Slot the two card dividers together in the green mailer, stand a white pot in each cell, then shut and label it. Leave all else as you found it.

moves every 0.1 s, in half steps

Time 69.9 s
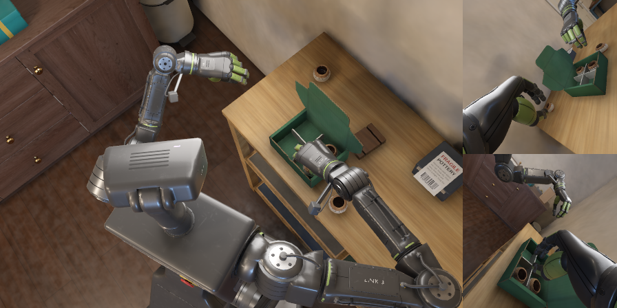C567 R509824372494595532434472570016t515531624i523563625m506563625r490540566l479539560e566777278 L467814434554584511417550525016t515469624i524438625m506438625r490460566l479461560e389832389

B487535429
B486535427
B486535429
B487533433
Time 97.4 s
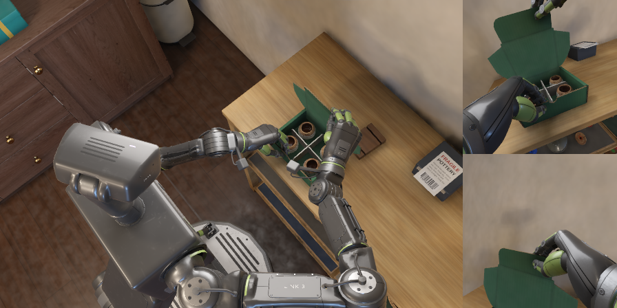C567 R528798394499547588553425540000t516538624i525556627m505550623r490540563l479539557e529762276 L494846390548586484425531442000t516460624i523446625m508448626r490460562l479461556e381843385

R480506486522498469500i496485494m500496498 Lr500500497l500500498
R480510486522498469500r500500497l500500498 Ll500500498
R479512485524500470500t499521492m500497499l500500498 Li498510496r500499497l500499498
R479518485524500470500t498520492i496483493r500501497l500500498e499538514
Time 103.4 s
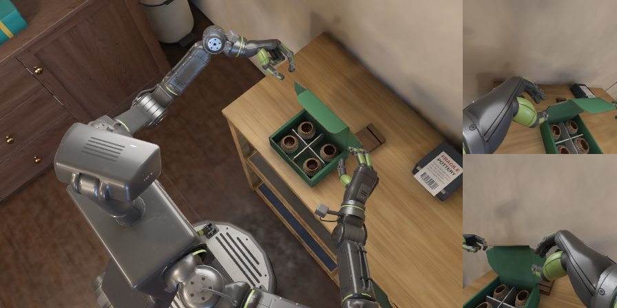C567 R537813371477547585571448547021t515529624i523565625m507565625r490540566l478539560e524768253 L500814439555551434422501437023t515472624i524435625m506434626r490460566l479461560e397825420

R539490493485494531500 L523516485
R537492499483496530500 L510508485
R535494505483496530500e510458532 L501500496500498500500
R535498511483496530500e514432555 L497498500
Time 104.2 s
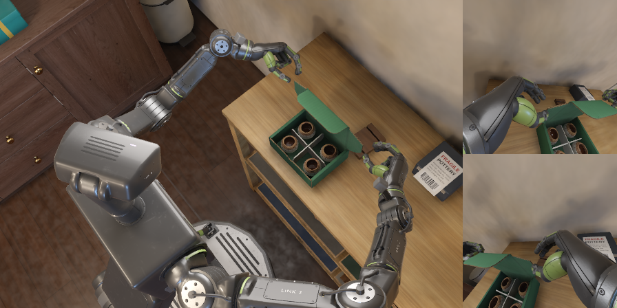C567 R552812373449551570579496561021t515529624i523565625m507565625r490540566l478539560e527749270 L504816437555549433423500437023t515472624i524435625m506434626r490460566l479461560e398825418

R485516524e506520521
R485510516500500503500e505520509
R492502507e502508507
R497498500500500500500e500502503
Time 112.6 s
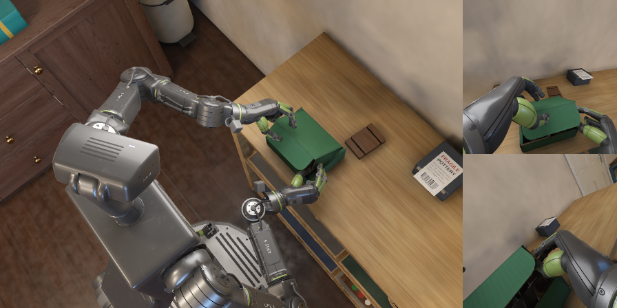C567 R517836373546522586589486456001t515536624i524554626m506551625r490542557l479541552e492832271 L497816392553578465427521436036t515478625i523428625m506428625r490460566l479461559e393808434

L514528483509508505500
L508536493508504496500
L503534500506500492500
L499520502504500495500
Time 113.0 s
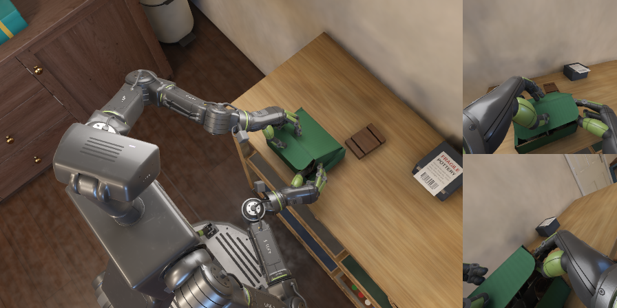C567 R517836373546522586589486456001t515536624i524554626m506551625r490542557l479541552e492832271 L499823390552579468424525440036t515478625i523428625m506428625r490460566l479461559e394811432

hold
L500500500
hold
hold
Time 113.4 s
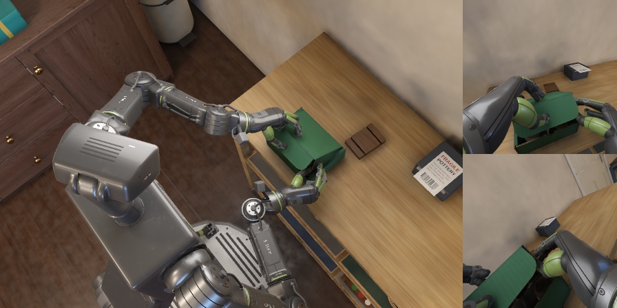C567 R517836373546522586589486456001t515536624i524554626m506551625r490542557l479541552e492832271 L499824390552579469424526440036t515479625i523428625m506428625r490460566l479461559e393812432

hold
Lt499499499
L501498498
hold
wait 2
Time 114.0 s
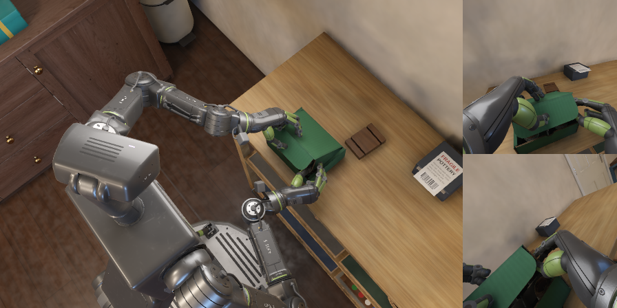C567 R517836373546522586589486456001t515536624i524554626m506551625r490542557l479541552e492832271 L500824390552579468424526440036t515479624i523428625m506428625r490460566l479461559e394812432

R498500499t500504499i499497499m501500500 L492504504506498492500
R497500497t500499500i500499500m500499500 L488510506511498486500t500499500
Rt500498500i500502500m500502500 L487510503510500488500
R494498498t500496500i500505500m500504500 L493504499505500494500
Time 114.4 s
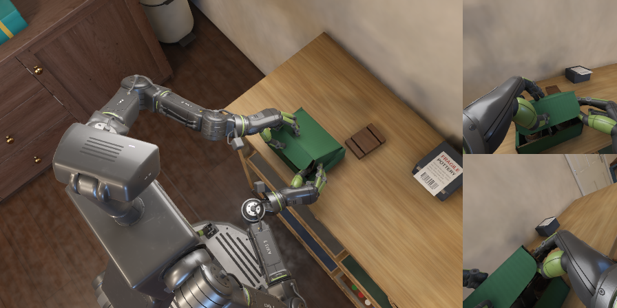C567 R517837373546522586589486456005t515534625i524555626m506552625r490542557l479541552e492832271 L498825391558577473427535441036t516478624i523428625m506427625r490460566l479461559e389814431

R493498497t500490500i500512500m500513500r500500502l500499502
R489498491t500489500i499515499m500516500r500497503l501498503 Lt498499501
R482496481t500493500i500511499r500498506l500498505 L498500499501500498500
R476496470i500505499r500500504l500499504e498496477
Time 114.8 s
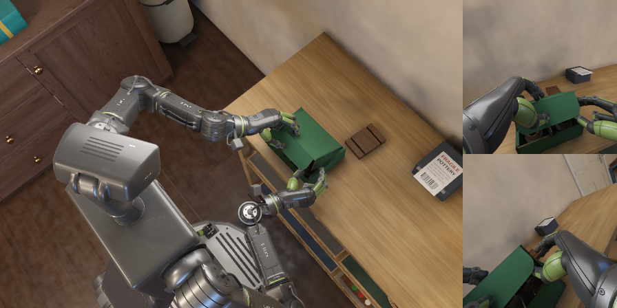C567 R514837370546523586589486457030t515524625i523570626m506568625r490540562l478539556e491833269 L498825391559577474427536442035t515477625i523428625m506427625r490460566l479461559e389815430

R484494453r500500504l500500503e504488460 L498500499503500497500m500502500
R501490439498498499500i500499500e511478442 L498502499504500495500t499500500
R516486436492494494500r500500502l501500502e524464429 L497504497505500494500
R527480442486488486500r500500502e535448428 L497506497509498489500
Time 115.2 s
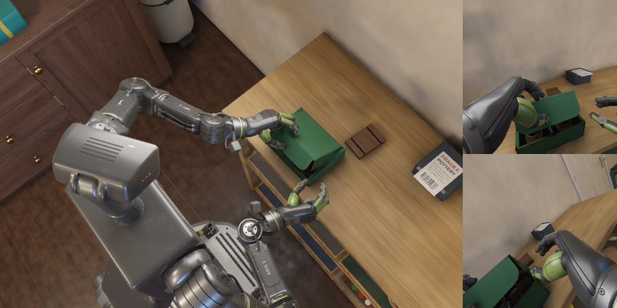C567 R515835358544525586590481460030t515524625i524569625m506569625r490540565l479539559e494828258 L498826391562575476429541443035t515478625i523428625m507428625r490460566l479461559e388816429

R531478453480484484500e539438433 L495512496515498481500t499501499
R530478463477482481500e538434441 L494518495521500474500m499501500
R531476468475480480500 L492522494525500469500l500499501e459538462
R531476471475480480500 L492524494528500466500m500499500e457544452
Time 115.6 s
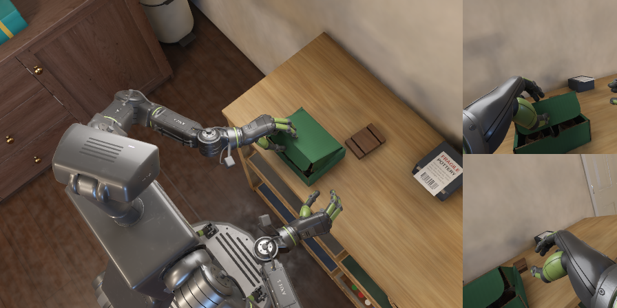C567 R521830350536535587590462478030t515524625i524569625m506569625r490540566l479539559e502813244 L497829390576564488439562451035t515479624i523428625m506429625r490460566l479461559e381822423

R531476471477482481500 L492526494529500464500e456546444
R531478468477482481500 L491528495529500464500e461546437
R531476468475480480500 L493526497528500466500e470538442
R531476471475480480500 L495526496525500469500t499499500e486526457
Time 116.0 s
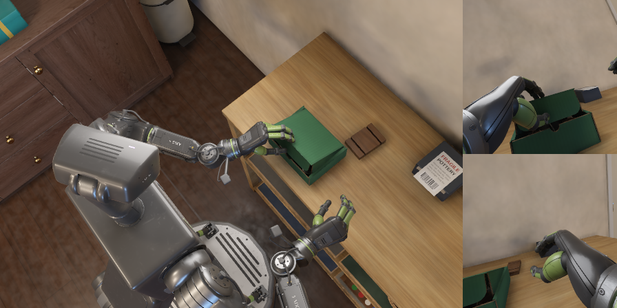C567 R528826343529546584585447499030t515524625i524569625m506569625r490540566l479539559e506797234 L496834390589545500458584466036t515479624i523428625m506427626r490460566l479460560e373831412

R531476471478482480500 L498522496521500474500
R531476471478480480500 L497520497516502477500l500501500
R530476473475480480500 L497518497511502483500m500502499
R530476473475482480500 L497516497508500491500
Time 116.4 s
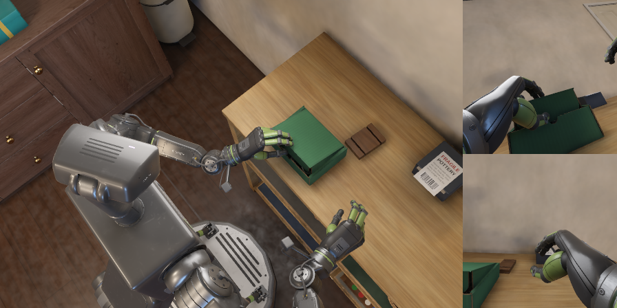C567 R535822337525556579574437521030t515524625i524569625m506569625r490540566l479539559e505782226 L496838389595531504471592476035t515477624i524427625m506427625r490460566l479461560e373832409

R529478474477482481500 L497512497504500495500
R526480475480484484500 L497512497t499502501i500502500
R521482481484488487500 Lt498505501m500503499
R514488489488490490500 L500506497t498507501i500503500m500504499
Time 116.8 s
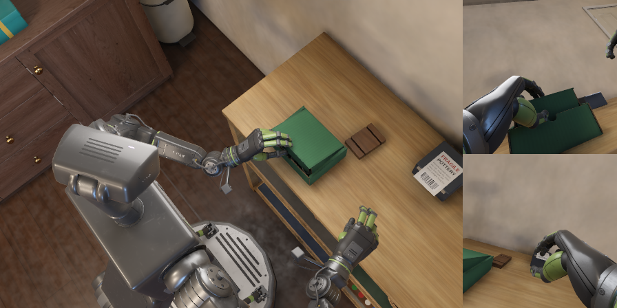C567 R540818331524564573564433538030t515524625i524569625m506569625r490540566l479539559e502771221 L495839389595530504472593477031t515472624i524427626m506426625r490460566l479461560e374832409

R507492495 Lt498509501
Lt498510501m500505499
Lt499512501i500503499
Lt499513501
Lm500504499
Lt499514502
R499500502 L498508499t499515502i500502500
Lt499516502
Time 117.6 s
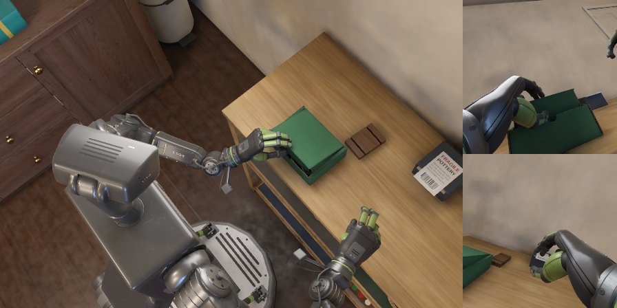C567 R540818331524565572562433540030t515524625i524569625m506569625r490540566l479539559e502769221 L496838389595530504472593477030t515474624i524429625m506429625r490460566l479461560e374833409

Lt499516501
Lt499517501
Lt499518501i500501500
Lt499519501
L500508500494502508500
L502508501482502522500t499520501e480508481
L500508503476502532500t499520501i500499500
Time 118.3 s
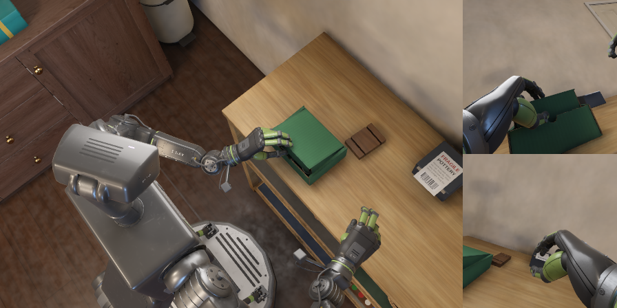C567 R540818331524565572562433540030t515524625i524569625m506569625r490540566l479539559e502769221 L496838389593536502466590472031t515475624i524430625m506429625r490460566l479461560e372833408

L500506503474502535500t499521501m500501500
R500500503 L500506500472502534500l500499500
L495506496472502531500t498521500
L495508496472502534500m499501500
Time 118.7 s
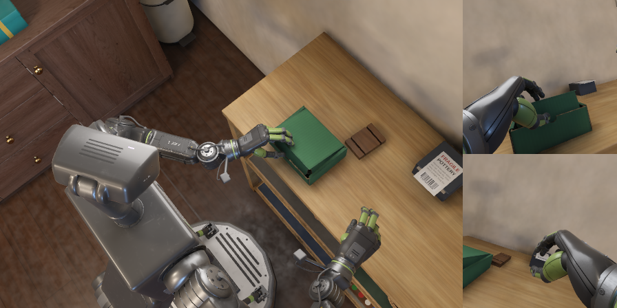C567 R540818331524565572562432540030t515524625i524569625m506569625r490540566l479539559e502770221 L495838389583556493447573457036t516479625i524429625m507428625r490460566l479461560e371832409

L494512495473502537500t497518500m499501500
L495506496472502534500t500493500
L495506496475502531500t501484500
L495506496477502528500t501484500
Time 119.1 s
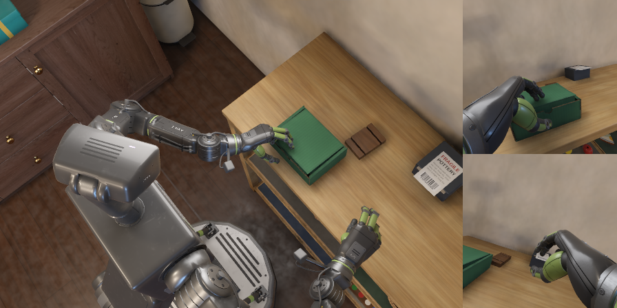C567 R541818331524565572562433540030t515524625i524569625m506569625r490540566l479539559e502770221 L494841388566572479431548445045t514487625i524429625m506427626r490460566l479461560e377826419

L497508497479500526500
L497508497482500522500
L497510497487502516500
L497510500491502511500m501502500
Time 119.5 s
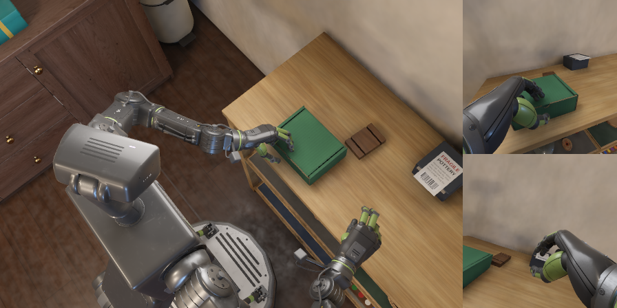C567 R541818331524565572562433540030t515524625i524569625m506569625r490540566l479539559e502770221 L494843387554578470425529441036t515479625i524429625m506428625r490460566l479461560e381823423

L497510500494500508500m501503500
L497512500m500503500
hold
L498512499499500504500
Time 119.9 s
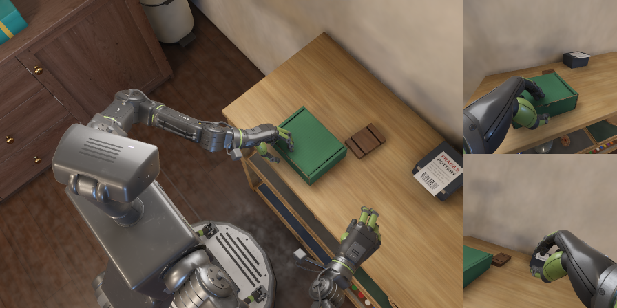C567 R541818331524565572562433540030t515524625i524569625m506569625r490540566l479539559e502770221 L493843387552579468424526440036t515479625i524429625m507427625r490460566l479461560e382822424

Lm498504500
hold
R503500503500500497500 L496500499e503494505
R511506509498502496500 L493480497e507488513
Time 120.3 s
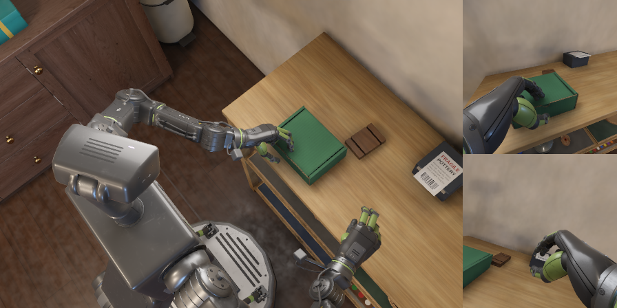C567 R541818331524565572562432540030t515524625i524569625m506569625r490540566l479539559e502770221 L493843387551580468424525440036t515479625i524429625m507427625r490460566l479461560e382821424

R516510513498506493500 L495466503500504503500m499505500
R517510514498506493500 L496462517506514499500m501500500
R520512514498506490500 L496472530510522500500m501498500
R526516516499506489500 L495484537514528501500
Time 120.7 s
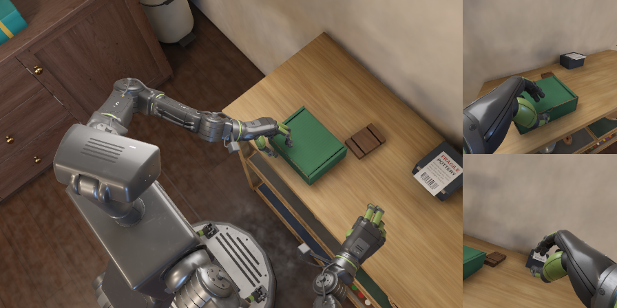C567 R546821334531564570560430538030t515524625i524569625m506569625r490540566l479539559e504775223 L492837390547582467418526449034t515479625i524429625m506430625r490460566l479461560e382814431

R527518517499508489500 L497490542514532501500m500498500
R530520520497510487500 L496492543514532501500
R530520520497510487500 L493492543516532503500
R530520520497510487500 L492492542516532503500
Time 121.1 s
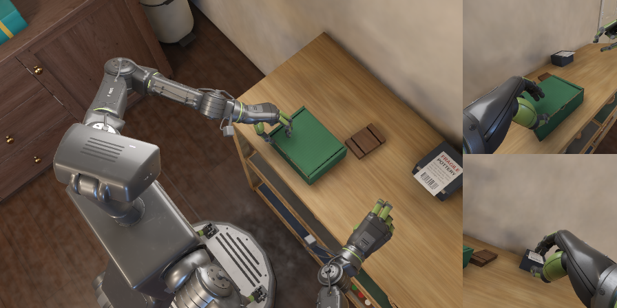C567 R553826338541562567556425536030t515524625i524569625m506569625r490540566l479539559e507784229 L492836399538587467408529473035t515478625i524429625m506428625r490460566l479461560e381800439

R532520521497508487500 L490492544517530501500
R532520521497508487500 L490494544517530501500
R532520518497510487500e514532534 L489496542514532501500e510420523
R532518518497510487500 L489496542514530501500e511426519
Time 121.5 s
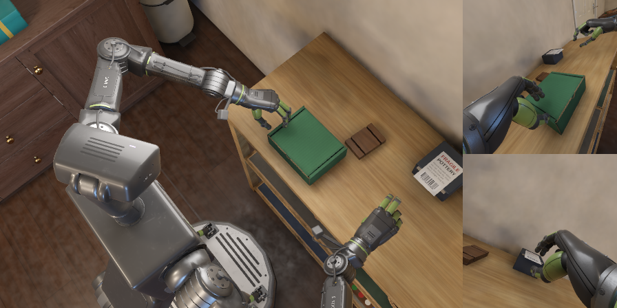C567 R561831342551559563551421534030t515524625i524569625m506569625r490540566l479539559e510792235 L489836409529591470405530498035t515478625i524429625m506428625r490460566l479461560e381784445

R530518520497508487500 L490496544517528501500
R530522520497508487500 L489496542517530501500
R532520521497510487500 L487496541517532501500
R530518520497510487500 L486498540516532500500
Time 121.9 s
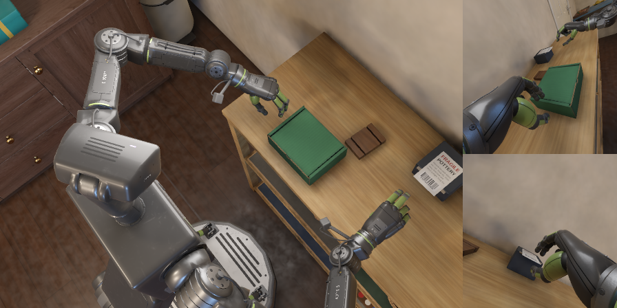C567 R569835347560555558546417532030t515524625i524569625m506569625r490540566l479539559e511799243 L487835419522595476406528522035t515478625i524429625m506428625r490460566l478461560e382779446

R529516518497508487500 L486500540516532500500
R527516517498506490500 L486502540517532501500
R524514515499506492500 L487502541517532501500e518502499
R523512513499504494500 L486504540517532501500e518502499
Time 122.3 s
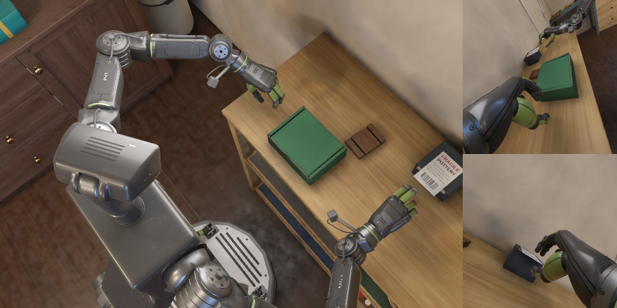C567 R576839350567551554541414531030t515524625i524569625m506569625r490540566l479539559e512805250 L484836429517597483414523546035t515478625i524429625m506428625r490460566l478461560e383781446

R521512512499504494500 L487504538516532500500e518498499
R517510511 L487504536516530500500e521502499
R514506511 L486502533514526499500e518502499
R512504510 L488502524510518500500
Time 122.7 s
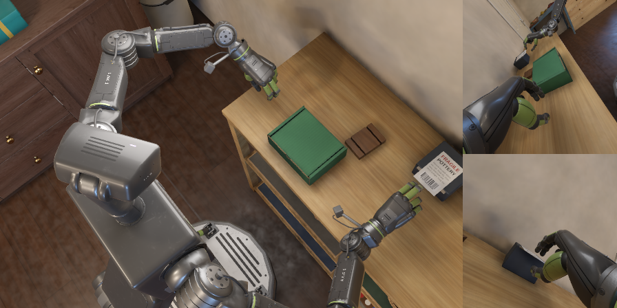C567 R580842353569550552540413531030t515524625i524569625m506569625r490540566l479539559e513807255 L482837437514599491427517566035t515478625i524429625m506428625r490460566l479461560e387781446

R509502508 L493500515507512501500
R505500504 L497498507
hold
hold
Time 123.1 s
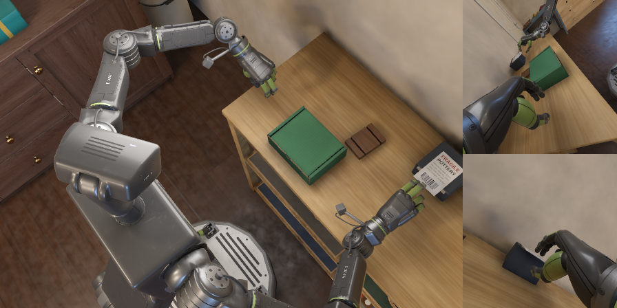C567 R582842355569550552540413531030t515524625i524569625m506569625r490540566l479539559e513808257 L481838440513599493431514571035t515478625i524429625m506428625r490460566l478461560e388781446

hold
hold
hold
R498498496
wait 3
Lt502499500i500497500
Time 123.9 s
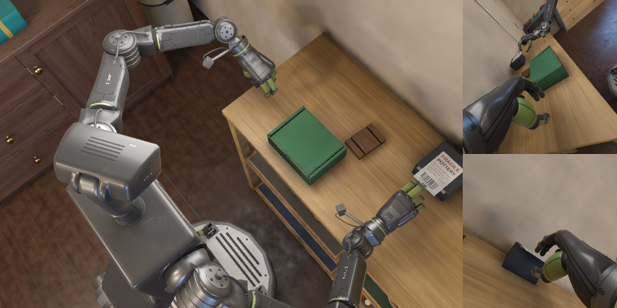C567 R582842354569550552540413531030t515524625i524569625m506569625r490540566l479539559e513808257 L481838440513599493430514570035t515478625i524428625m506428625r490460566l478461560e388781446

Lt523488499i501485501m500491502r500501503
Lt546468488i502462495m500470504r499495528l500501510
Lt549449471i502444481m499439492r495459553l494487535
Lt527439458i502448474m498437481r493413540l484446541
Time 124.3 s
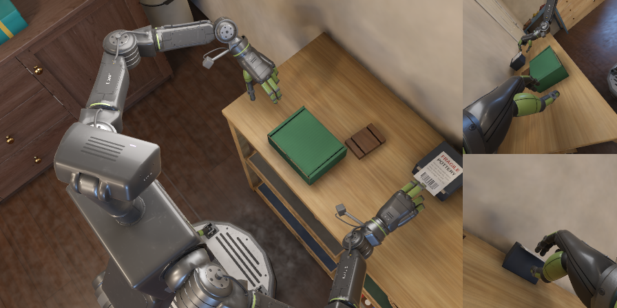C567 R582842354569550552540413531030t515524625i524569625m506569625r490540566l479539559e513808257 L481838440513599493430514570044t567440607i526380616m506382626r487441611l478456585e388781446

Lt496446459i500470481m498457479r494403502l478421516
Lt487467475i500489491m499482487r498440483l486436494
Lt492487489i500494493m499490491r500480487
Lt494495497m500493493r500493493l501489490
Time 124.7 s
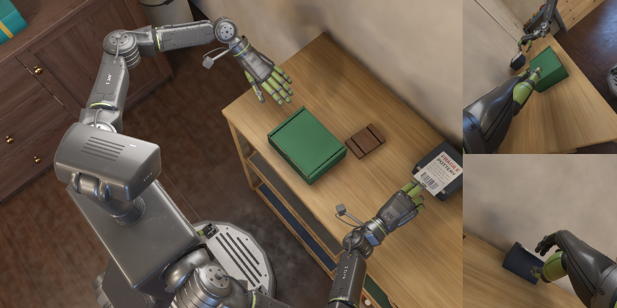C567 R582842354569550552540413531030t515524625i524569625m506569625r490540566l479539559e513808257 L481838440513599493430514570029t560398574i526359599m504349605r483362604l460383591e388781446

R504496501 Lt496499501r499494495l501494494
R515496507 Lt496499501i500499499r499495495
R524494515 Lt498499500r500497497l500498498
R527494517
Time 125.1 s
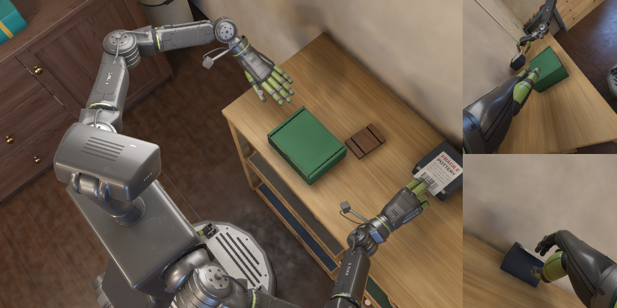C567 R586842356569550552540413531030t515524625i524569625m506569625r490540566l479539559e514808259 L481838440513599493430514570030t556396575i527357597m505347602r482355598l460377585e388781446

R526494519502500501500 Lr500499499
R521496515 Lt501500500
R516496513
Re506494512 Lt499500500
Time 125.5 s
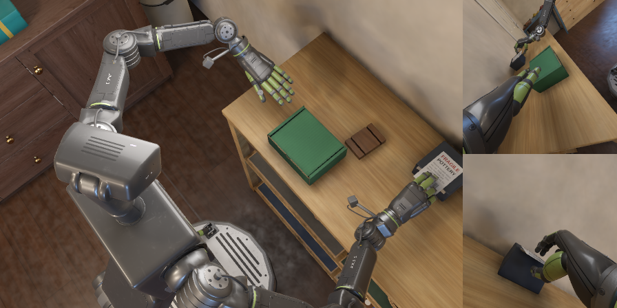C567 R590842360569550553540414530030t515524625i524569625m506569625r490540566l479539559e515809264 L481838440513599493430514570030t557397574i527357597m505347602r482355597l460377585e388781446

R500498500 Lt497499500
hold
Lt499499500
Rt500506500i500495500m500495500 Lt501500500
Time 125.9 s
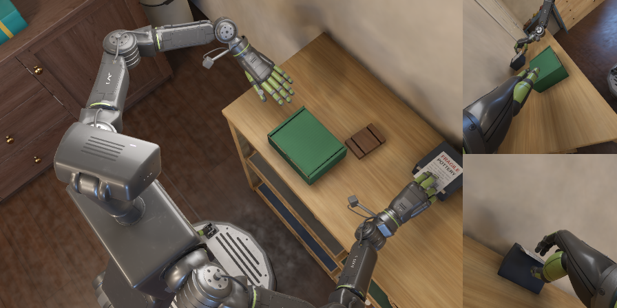C567 R590842360569550552540414530030t515524625i524569625m506569625r490540566l479539559e515808265 L481838440513599493430514570029t555396574i527357597m505347602r482355597l460377585e388781446

hold
Rt500506500i500495500m500495500 Lt499500500
Rt500505500i500495500m500495500 Lt499500500
Rt500505500i500495500m500495500 Lt501500500
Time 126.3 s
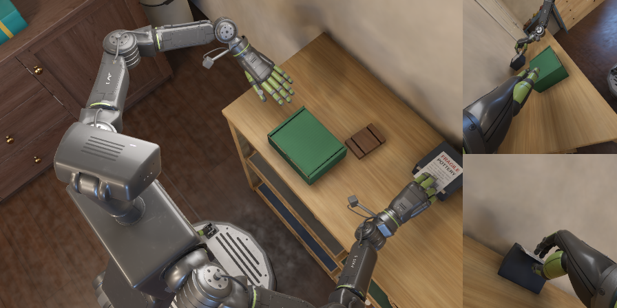C567 R590842360569550552540414530015t515532625i524562626m506562625r490540566l479539559e515808265 L481838440513599493430514570029t554396574i527357597m505347602r482355597l460377585e388781446

Rt500505500i500495500m500495500
Rt500505500i500494500m500495500
Rt500505500i500495500m500495500
Rt500505500i500494500m500495500
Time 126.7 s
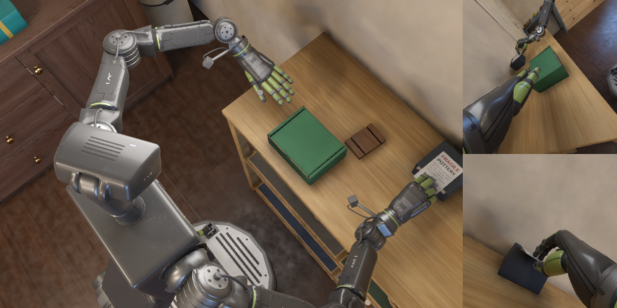C567 R590842360569550552540414530004t515537625i524556626m506556626r490540566l479539559e515808265 L481838440513599493430514570030t556396574i527357597m505347602r482355597l460377585e388781446

Rt500506500i500498500m500499500
Rt500503499i500498499m500498499
Rt500507497i499496498m499496498r500500499l500500499
Rt501509496i498492497m499493497r500500497l500500497
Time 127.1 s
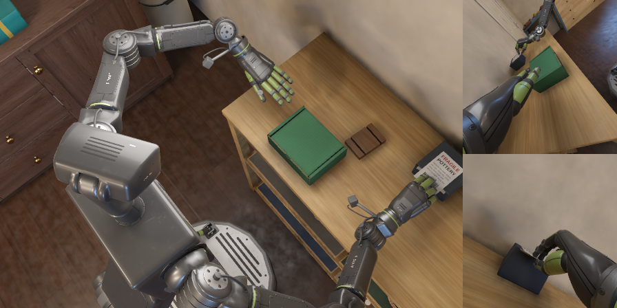C567 R590841360569550553540413530001t515540624i524556626m506556626r490540565l479539559e515808265 L481838440513599493430514570030t556396574i527357597m505347602r482355597l460377585e388781446

Rt501510496m499493496
Rr500500497
Rm500493497r500500497l501501498
Rl501501498
